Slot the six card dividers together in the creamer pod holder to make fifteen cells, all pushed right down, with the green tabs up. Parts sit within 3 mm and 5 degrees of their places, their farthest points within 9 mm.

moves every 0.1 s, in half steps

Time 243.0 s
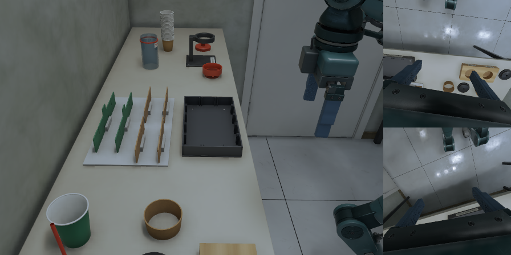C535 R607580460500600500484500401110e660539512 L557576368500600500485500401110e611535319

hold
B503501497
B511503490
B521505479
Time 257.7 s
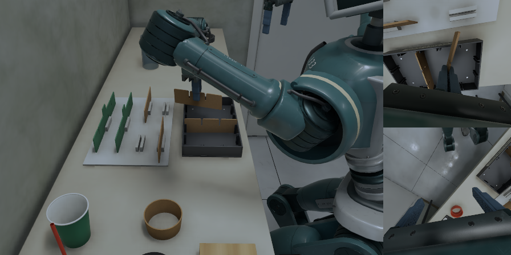C535 R573580509500600500433500426110e645539523 L507623463506600497538501592002e490549394

L551500477500444498500
L545504479498454498500
L535506484498466498500
L519504491500480498500
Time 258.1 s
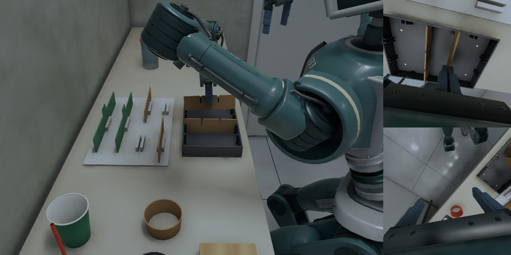C535 R573580509500600500433500426110e645539523 L517624459508600499504501600002e491545392

hold
hold
hold
L498504500
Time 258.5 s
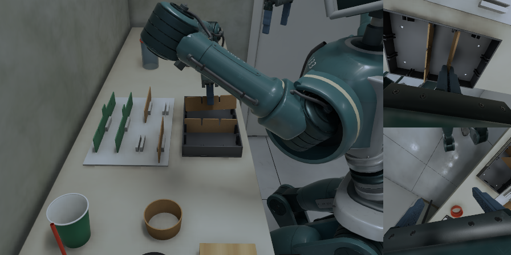C535 R573580509500600500433500426110e645539523 L517624459509600499502501600002e491545392

L496508500
L498514500
L500518500
L498518500500498502500
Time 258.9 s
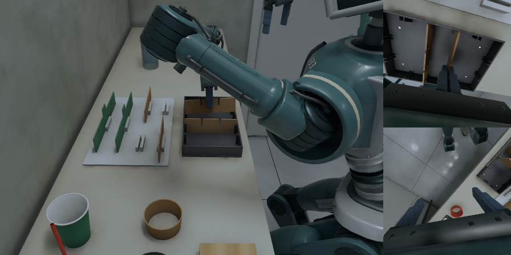C535 R573580509500600500433500426110e645539523 L517627459508600499502501600002e491546392

L496514500500498504500
L498512500500500506500
L500514498500500508500
L500522500501500510500
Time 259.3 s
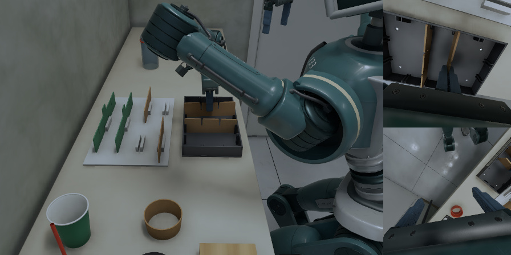C535 R573580509500600500433500426110e645539523 L517630459504600500501500600002e491546394

L502530500500500508500e507494520
L502534500500500506500
L502530500
L500518500500500500500
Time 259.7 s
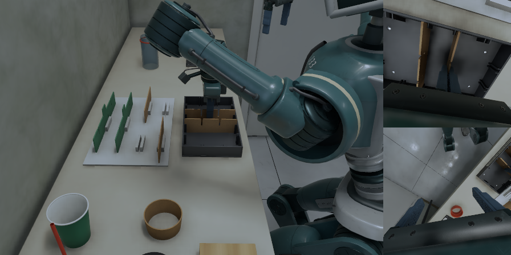C535 R573580509500600500433500426110e645539523 L517636459500600500501500600002e492546397

L500506500
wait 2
L500504500500500500513
L500502500
hold
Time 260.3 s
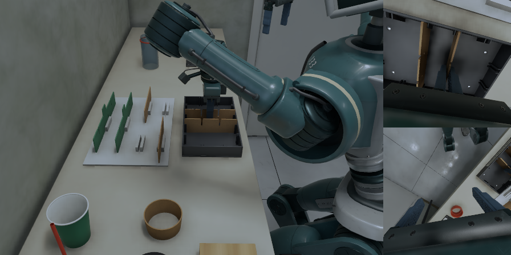C535 R573581509500600500433500426110e645539523 L517636459500600500501500600011e492546398

L500496500500500500513
L500482500
L500464500500502500500
L498442500500510500500
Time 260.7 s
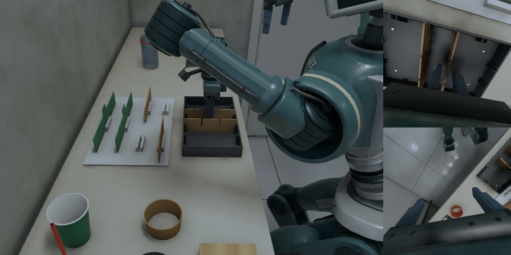C535 R573580509500600500433500426110e645539523 L517633459500600500502500600024e493545396

L492428500500520498500
L474420498500534498500
L452424495500546500500
L425450492500554500500
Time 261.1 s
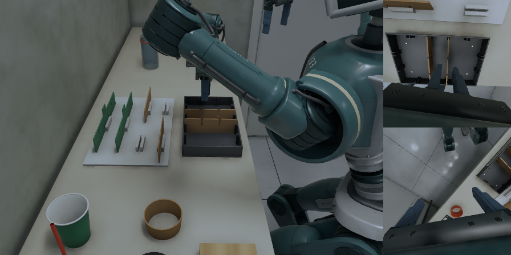C535 R573580509500600500433500426110e645539523 L512617458500600500525500597024e492542389

L409480491500558500500
L401498492500560500500
L403502492500560500500
L407502492500560500500e487524487
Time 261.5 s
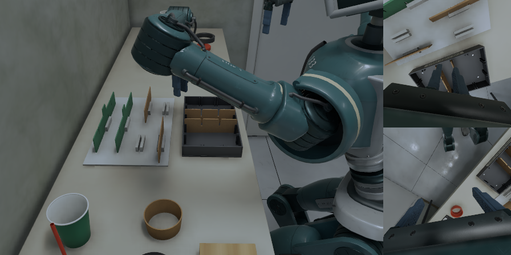C535 R573580509500600500433500426110e645539523 L492614457501600500563500578024e487549383

L407502492500560502500
L405500492500560502500
L405500492500558502500
L401500492500558502500
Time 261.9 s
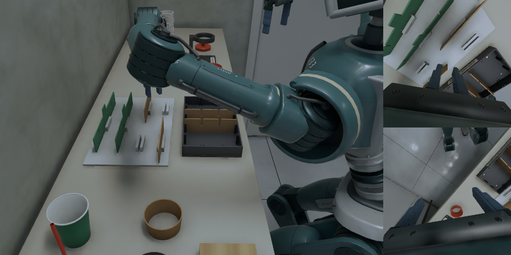C535 R573580509500600500433500426110e645539523 L475614455501600499587500549024e485554382

L401506492500558502500
L413528491500556500500
L430550494500550500500
L458562497500534502500
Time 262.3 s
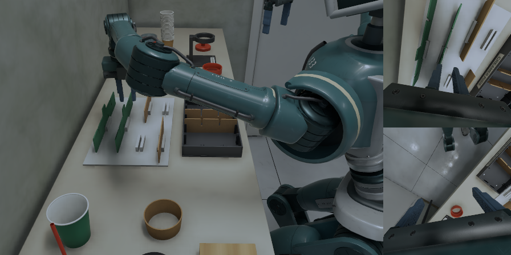C535 R573580509500600500433500426110e645539523 L454620453501600499600499507024e483561385

L482560499502520502500
L496550500
L500538500
L500522500
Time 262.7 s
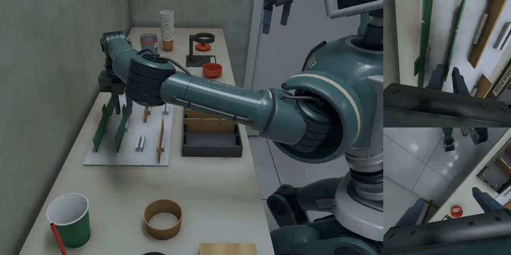C535 R573580509500600500433500426110e645539523 L451630453500600500600500498024e482566385

L500508500
hold
hold
L500500500500502500476
L498498500
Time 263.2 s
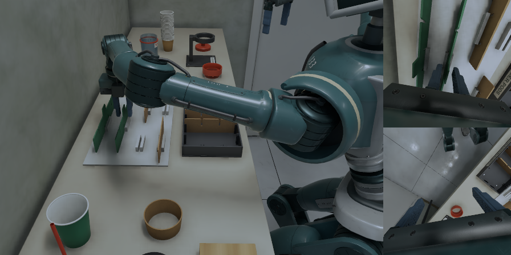C535 R573580509500600500433500426110e645539523 L451632453500600500600500498023e481567385

L498498500498500500500
L500496500
L500484500
L502464500
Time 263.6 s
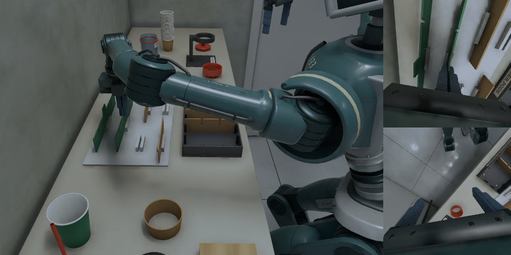C535 R573580509500600500433500426110e645539523 L451630453500600499600500498002e482566386

L512444499e508468496
L528434500
L558442501498500500500
L586460499
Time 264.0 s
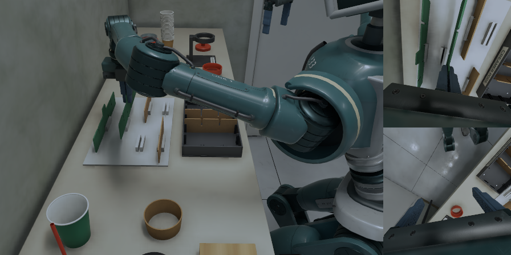C535 R573580509500600500433500426110e645539523 L457618453500600499600500498002e483560384

L602482498498500500500
L606494498498500498500
L608500500
L608500500498500498500e508478500
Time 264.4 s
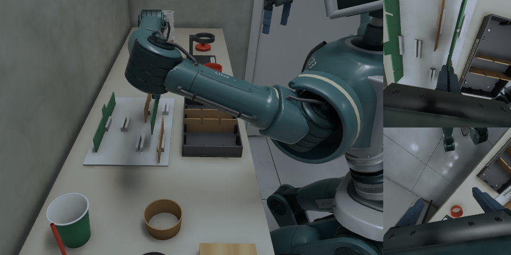C535 R573580509500600500433500426110e645539523 L477616453499600498600500498002e484556380

L608502500
L608502500496500498500
L608502500
L608500500
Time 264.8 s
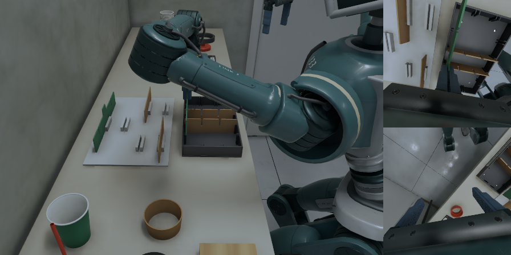C535 R573580509500600500433500426110e645539523 L502616452500600496600500498002e486551382

L602500498498500500500
L590502499e518476533
L568506500
L546506499
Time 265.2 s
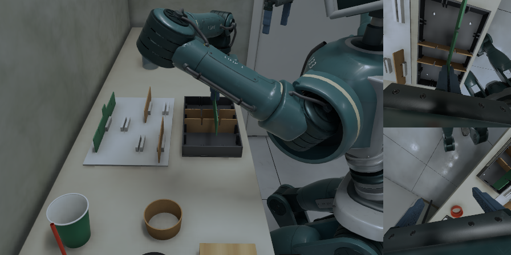C535 R573581509500600500433500426110e645539523 L521616452499600495600501498002e490547389

L524504501500500498500
hold
hold
hold
hold
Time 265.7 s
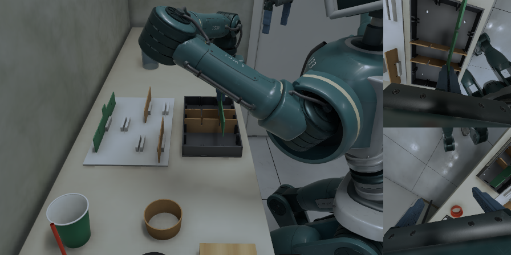C535 R573580509500600500433500426110e645539523 L524617452500600495600500498002e490546390

L498504502
L498514502
L500522500
L500524498
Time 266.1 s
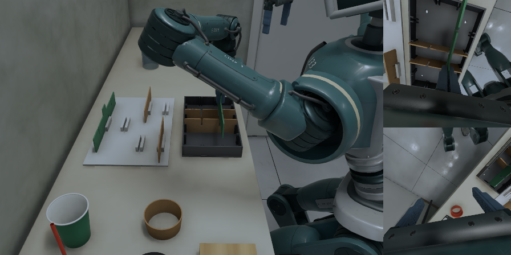C535 R573580509500600500433500426110e645539523 L524619452500600494600500498002e490548391

L500522500
L500520502
L498518504502500500500
L498516502504500500500
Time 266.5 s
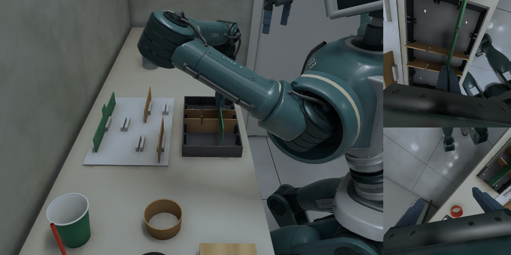C535 R573580509500600500433500426110e645539523 L524623452500600495600500498002e489549392

L500518500506500500500
L500526500506500502500
L498532498506500500500
L498534498
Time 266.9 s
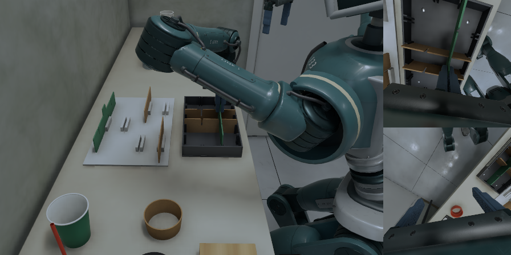C535 R573580509500600500433500426110e645539523 L524627452500600499600500498002e488551391

L498534500
L500526500
L500518500
hold
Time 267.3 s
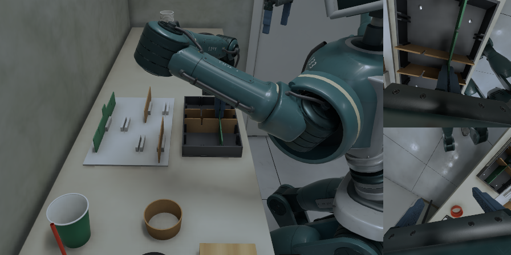C535 R573580509500600500433500426110e645539523 L524631452500600500600500498002e487553392

L498512500500500500500
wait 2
L500506500500500500513
L500502500
hold
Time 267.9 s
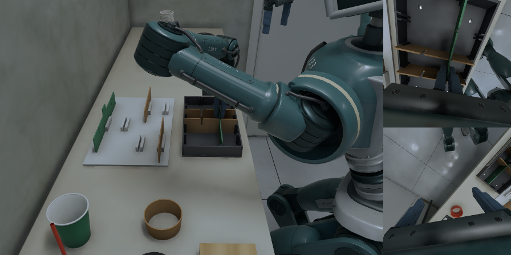C535 R573581509500600500433500426110e645539523 L524632452500600499600500498012e487553392

L500496500500500500512
L500482500e506484496
L498464500
L492444500
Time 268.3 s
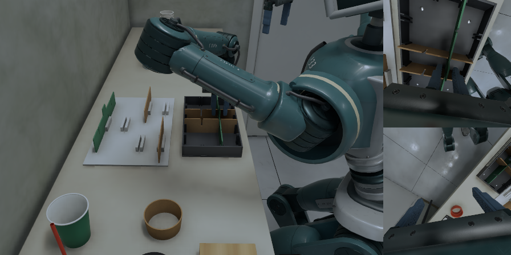C535 R573580509500600500433500426110e645539523 L524628452500600499600500498024e488551391

L482432499
L452438501
L424456501
L404478500
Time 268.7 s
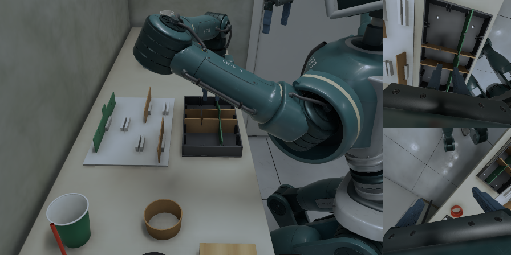C535 R573580509500600500433500426110e645539523 L517617452500600500600500498024e488549384

L396494500
L392500500e491516479
L392500500
L394500500
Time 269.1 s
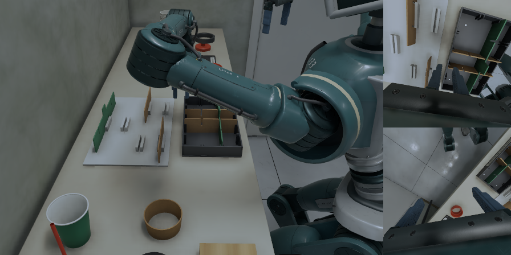C535 R573580509500600500433500426110e645539523 L495615452500600499600500498024e485553379

L394502502
L394500502
L394500502
L394498500
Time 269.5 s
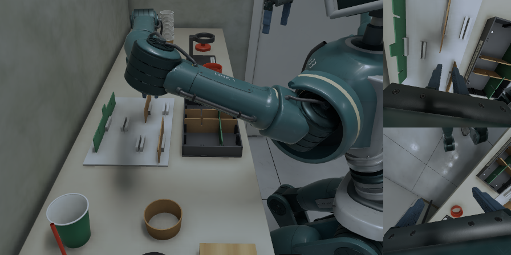C535 R573580509500600500433500426110e645539523 L470615453501600499600499498024e484557380

L394500500
L396500502
L398504502
L408522504
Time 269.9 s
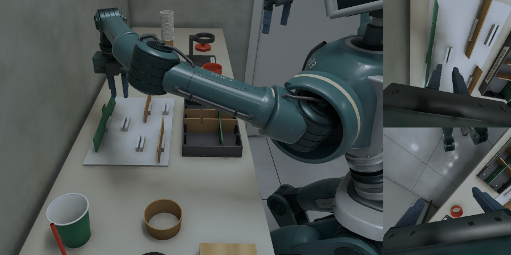C535 R573580509500600500433500426110e645539523 L447615453501600499600499498024e483561388

L422544503
L452558503
L478560501
L494552502
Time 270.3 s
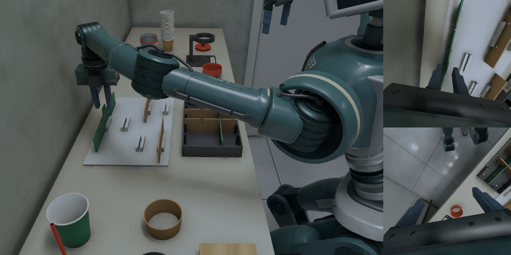C535 R573580509500600500433500426110e645539523 L436626453501600499600499498024e483569395

L498540502
L500522502
hold
L502500500
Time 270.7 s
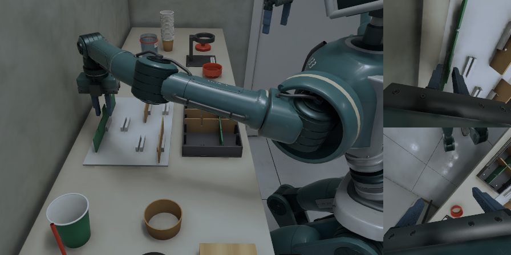C535 R573580509500600500433500426110e645539523 L436631453500600499600500498024e483571396

hold
hold
L500500500500500500476
hold
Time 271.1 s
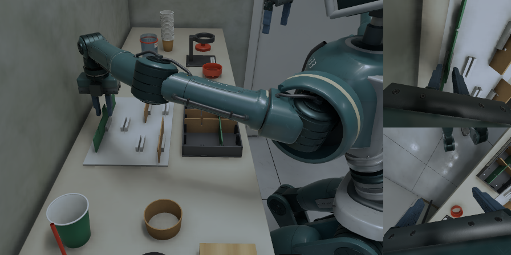C535 R573580509500600500433500426110e645539523 L436631453500600499600500498019e483571395

hold
hold
hold
hold
L500496500
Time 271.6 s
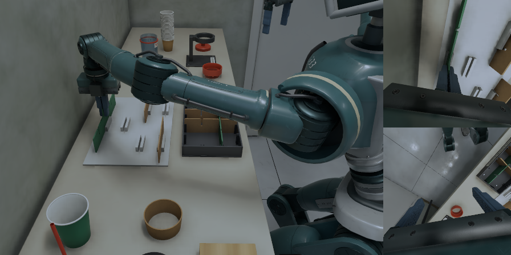C535 R573580509500600500433500426110e645539523 L436631453500600499600500498002e483571395

L500482500
L502464500e506474500
L512442501e508464494
L528432500
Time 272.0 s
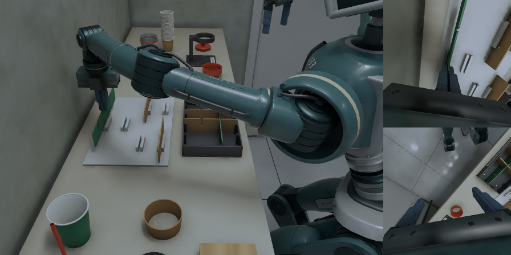C535 R573580509500600500433500426110e645539523 L436626453500600499600500498002e483567395

L558442501498500500500
L588462499
L604482500498500500500
L608494500498500498500
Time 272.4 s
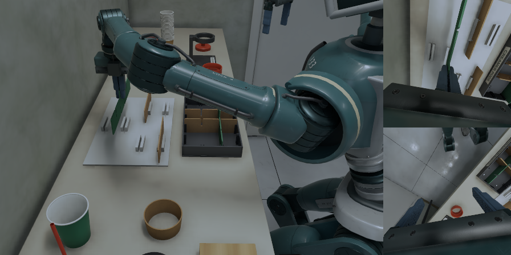C535 R573580509500600500433500426110e645539523 L450616453499600498600501498002e484559386

L610500499498500498500
L612502499498500498500
L612502499498500498500e507478488
L610502499498500498500
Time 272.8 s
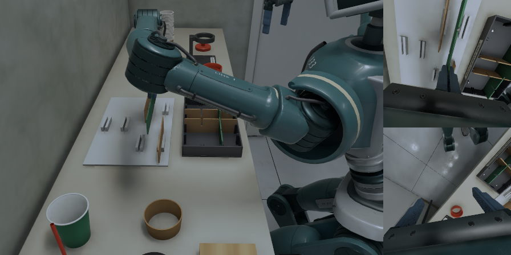C535 R573580509500600500433500426110e645539523 L477615453499600497600501498002e485555380

L610502499
L610502501498500498500
L604502502
L592502500498500500500
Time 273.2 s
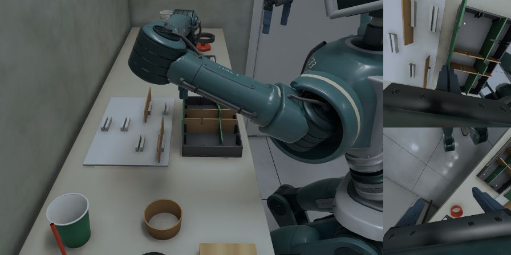C535 R573580509500600500433500426110e645539523 L499616453499600496600501498002e486552382

L570504500
L548506499498500498500
L524504501
L508502500
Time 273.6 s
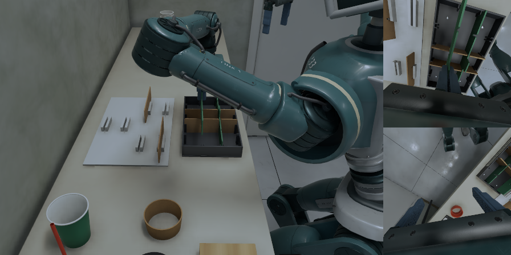C535 R573580509500600500433500426110e645539523 L510616452500600494600500498002e487550385

hold
hold
L500504498
L500508496
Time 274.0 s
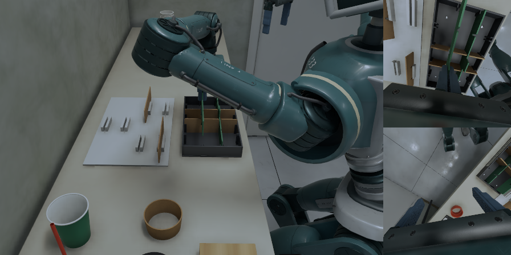C535 R573580509500600500433500426110e645539523 L511617452500600495600500498002e487550385

L500516498
L500522500e500502504
L500524500
L500522500
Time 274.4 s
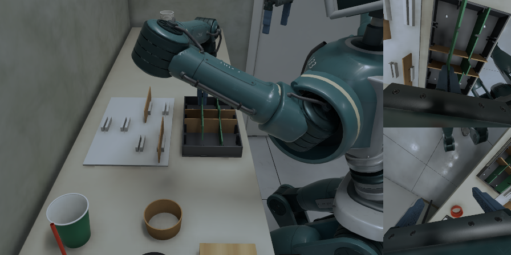C535 R573580509500600500433500426110e645539523 L511621452500600495600500498002e487551386

L500522500
L500518502502500500500
L500516502504500500500
L500518500504500500500
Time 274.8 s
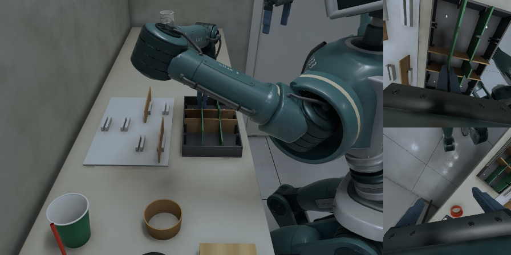C535 R573580509500600500433500426110e645539523 L511624452500600496600500498002e486552386

L500526500506500500500
L500532498506500500500
L498536498
L498534498
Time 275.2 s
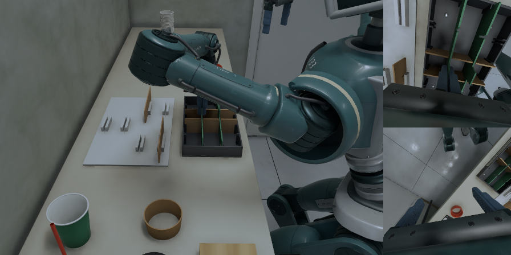C535 R573580509500600500433500426110e645539523 L511630452500600499600500498002e485555385

L498526498
L498518500
hold
hold
hold
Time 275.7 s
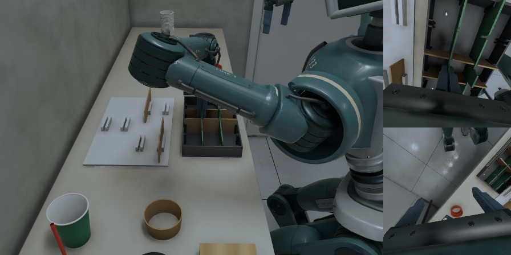C535 R573580509500600500433500426110e645539523 L511631452500600499600500498002e485556385

L498508500500500500513
L498504500
L500498500
L502492500500500500509
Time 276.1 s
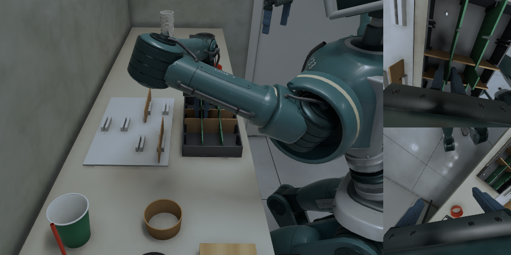C535 R573581509500600500433500426110e645539523 L510632452500600499600500498015e485556385

L500482500
L498466500
L496448496
L487438489e508472473
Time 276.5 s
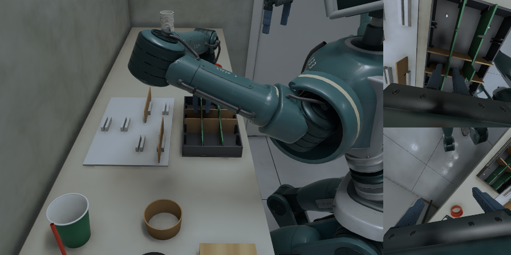C535 R573580509500600500433500426110e645539523 L510627452500600499600500498024e485554383

L464446472
L441462453
L426480440
L420492439
